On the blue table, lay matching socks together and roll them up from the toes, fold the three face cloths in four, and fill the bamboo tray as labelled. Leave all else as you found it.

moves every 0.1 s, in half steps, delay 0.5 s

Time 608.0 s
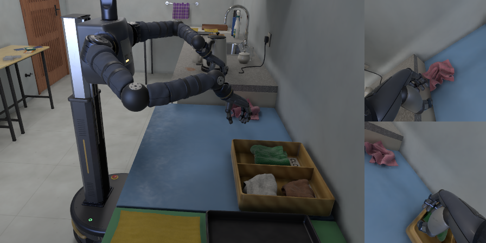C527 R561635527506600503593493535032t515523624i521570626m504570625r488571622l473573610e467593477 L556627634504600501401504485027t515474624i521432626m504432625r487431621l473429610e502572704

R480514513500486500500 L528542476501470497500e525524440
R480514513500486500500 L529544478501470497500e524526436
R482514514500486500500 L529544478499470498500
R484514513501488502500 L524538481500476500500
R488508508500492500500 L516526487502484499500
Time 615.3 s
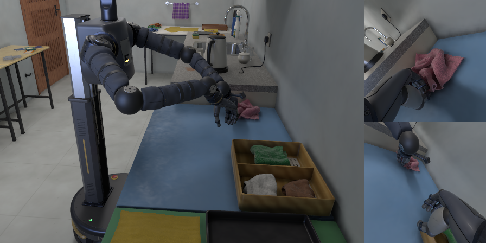C527 R550642535505600504580493560032t515523624i521570626m504570625r488571622l473573610e463594474 L575669617506599510446512416001t517458622i521441625m504443624r487445621l472443610e515597654

R487500493500496500500 L476490492498522501500r500501500
R487500493500496500500 L472492490498522501500i499512496
R486500494500496500500 L468494490501522502500t500486494m500504499r500501500l500501500
R486500494 L469496491501520502500e499488521
R488500495500498500500 L474498493498516501500t500485494i499513496r500501500
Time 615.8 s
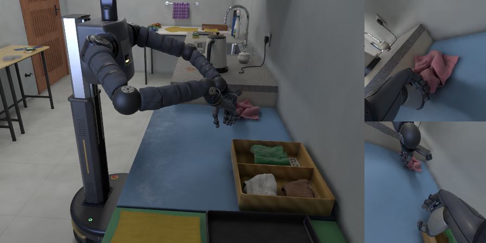C527 R548642533505600504577493563032t515523624i521570626m504570625r488571622l473573610e460594473 L571664616506600507434509426000t517458622i521441625m504444624r487446621l472444610e515595662

R492500497 L482498496498510501500m500504498l500501500
Lr500501500
R500500500 Lt500484493i500514495m500505498r500501500l500501500
hold
Lr500501500l500501500
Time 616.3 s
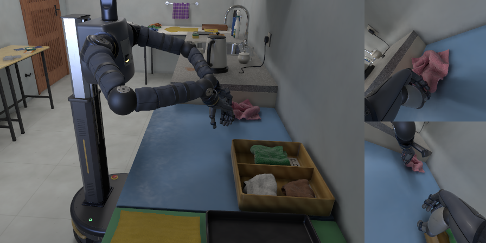C527 R544642531505600504575493566032t515523624i521570626m504570625r488571622l473573610e457593471 L563663613507600505421508440000t517458622i521441626m504445625r487447621l472446610e515592668

hold
hold
R500500500500498500500 L493500495500502500500
L484500490500508500500
R499498498500498500500 L471498488500514500500
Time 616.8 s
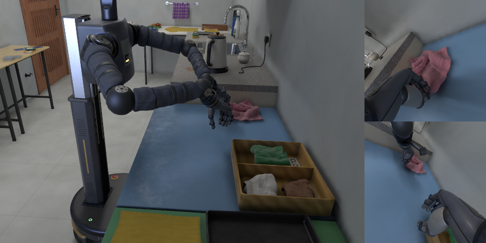C527 R544642531505600504575493566032t515523624i521570626m504570625r488571622l473573610e457593471 L562663613506600505420508441000t517458623i522442626m504446624r487449621l472447610e515592669

R499498498500496500500 L461496484500518500500
R499498498500494500500 L457496482500520500500
L457498482500520500500
R499500498500496500500 L456498484498520501500e500494509
R499500498500496500500 L455498487498520501500
R500500500500496500500 L455498487500518500500
